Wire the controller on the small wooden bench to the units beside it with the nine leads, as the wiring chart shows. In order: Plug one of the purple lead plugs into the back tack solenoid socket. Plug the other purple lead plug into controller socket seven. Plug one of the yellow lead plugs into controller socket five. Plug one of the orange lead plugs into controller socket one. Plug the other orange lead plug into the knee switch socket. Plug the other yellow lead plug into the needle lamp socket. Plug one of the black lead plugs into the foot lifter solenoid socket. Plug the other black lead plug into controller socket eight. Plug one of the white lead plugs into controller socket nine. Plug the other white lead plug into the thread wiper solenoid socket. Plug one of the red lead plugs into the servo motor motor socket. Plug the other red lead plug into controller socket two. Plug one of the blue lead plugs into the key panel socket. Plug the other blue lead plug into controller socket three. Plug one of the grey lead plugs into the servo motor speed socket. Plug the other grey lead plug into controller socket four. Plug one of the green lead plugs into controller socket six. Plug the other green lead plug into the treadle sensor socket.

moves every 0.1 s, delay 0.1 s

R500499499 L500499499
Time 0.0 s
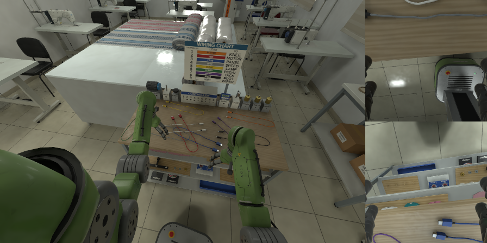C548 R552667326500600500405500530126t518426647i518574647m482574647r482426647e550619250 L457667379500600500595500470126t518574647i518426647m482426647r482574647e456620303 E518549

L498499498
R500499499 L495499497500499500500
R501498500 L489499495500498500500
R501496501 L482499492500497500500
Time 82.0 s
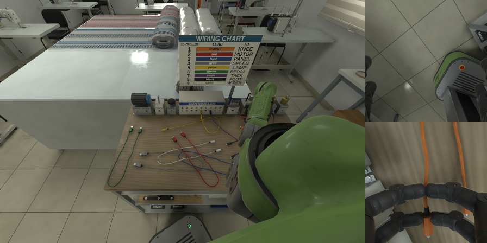C549 R602666400504599513469514406000t518493630i518506630m482512629r482489629e564607323 L357669228500600499561501579126t518574647i518426647m482426647r482574647e431627220 E470550

R469486491498517501500
R461492494498517501500
R455497495497516501500
R453499495498516501500
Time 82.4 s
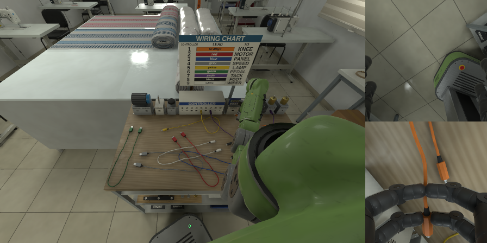C549 R587661397506599510446512417000t518493630i518506630m482512629r482489629e557609320 L357669228500600499561501579126t518574647i518426647m482426647r482574647e431627221 E470550

R453499495498516501500t500516488e479504496
R453499496498515502500e480502498
R453499496498515502500e481502499
R453500495498515502500e481503499
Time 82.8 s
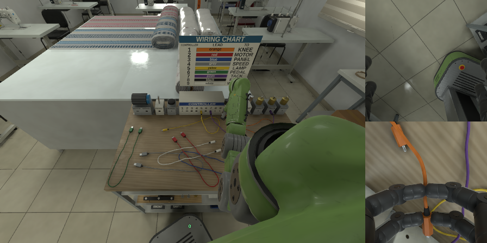C549 R567662395506600506428509431000t518493630i518506630m482512629r482489629e548612317 L358669228500600499561501579126t518574647i518426647m482426647r482574647e431628220 E470550

R454499496499515501500m500477484e482503499
R454499496499515502500i500476481e482503500
R453499496499515502500e483502502
R454499497499515502500e483501503
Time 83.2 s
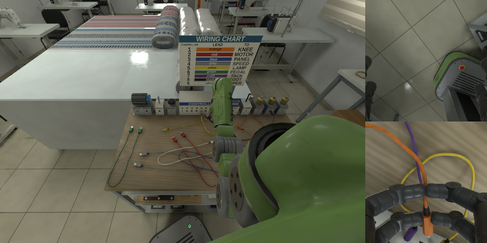C549 R546661393505600503414506450000t518493630i518506630m482512629r482489629e539614316 L358669228500600499561501579126t518574647i518426647m482426647r482574647e431628220 E470550

R454499497499515502500e483500502
R454499497499515502500
R454500496499515502500
R455499497500515502500
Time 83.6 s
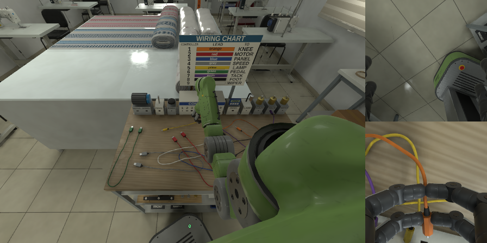C549 R525661392504600500404504471000t518493630i518506630m482512629r482489629e532614317 L358669228500600499561501579126t518574647i518426647m482426647r482574647e431627220 E470550

R455499498500515503500
R456500498500514503500
R462503501500512502500
R471506506500510502500
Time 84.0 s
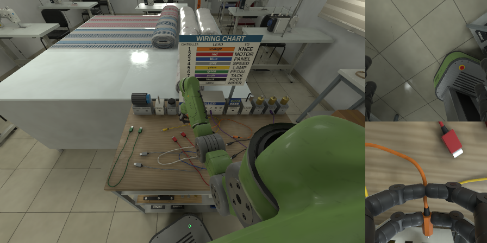C549 R506661392501600499400501493000t518493630i518506630m482512629r482489629e524615318 L358669228500600499561501579126t518574647i518426647m482426647r482574647e431627220 E470550

R482510511500506501500
R491512515500503501500
R497511515
R501508512
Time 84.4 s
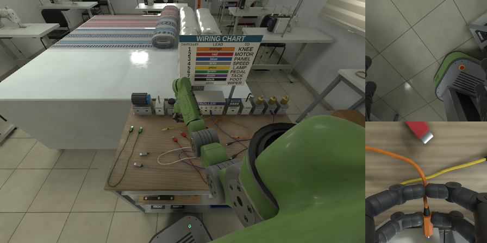C549 R498666397501600498400501502000t518493630i518506630m482512629r482489629e520614324 L358669228500600499561500579126t518574647i518426647m482426647r482574647e432627220 E470550

R502504508
R502501504
hold
R501499500501500500500
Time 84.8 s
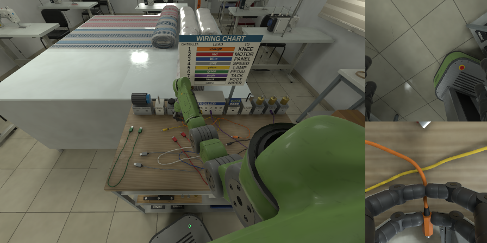C549 R498668400500600499400500501000t518493630i518506630m482512629r482489629e519613327 L358669228500600499561500579126t518574647i518426647m482426647r482574647e432627220 E470550

hold
hold
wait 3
R502499499
hold
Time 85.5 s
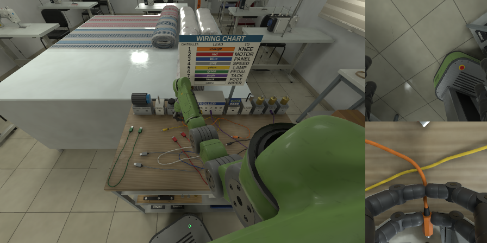C549 R498668400500600499400500501000t518493630i518506630m482512629r482489629e519613327 L358669228500600499561500579126t518574647i518426647m482426647r482574647e432627220 E470550

hold
hold
R501500500
R502500502
R502500504
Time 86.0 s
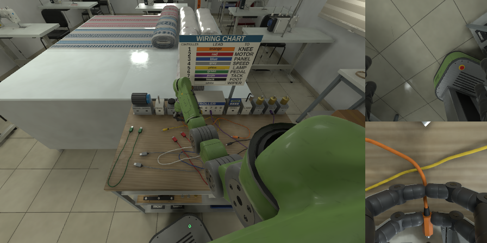C549 R499668401500600499400500501000t518493630i518506630m482512629r482489629e519613327 L358669228500600499561500579126t518574647i518426647m482426647r482574647e432627220 E470550

R501500505
R501499506
R501499506
R501499506
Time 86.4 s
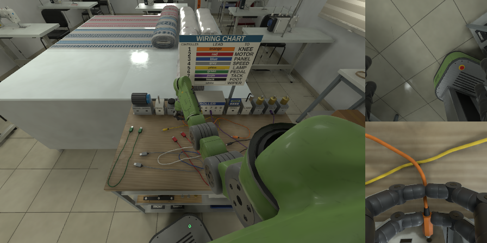C549 R499668403500600499400500501000t518493630i518506630m482512629r482489629e519611329 L358669228500600499561500579126t518574647i518426647m482426647r482574647e432627220 E470550

R501499505
R501499505
R501499507
R501499508
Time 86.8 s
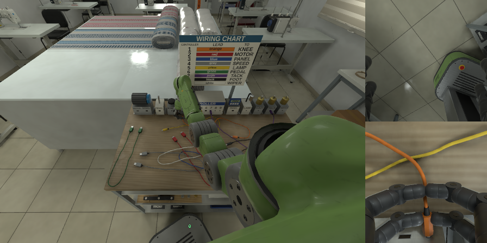C549 R499668406500600499400500501000t518493630i518506630m482512629r482489629e519610332 L358669228500600500561500579126t518574647i518426647m482426647r482574647e432627221 E470550

R501498509500500500500
R502498509
R502499508
hold
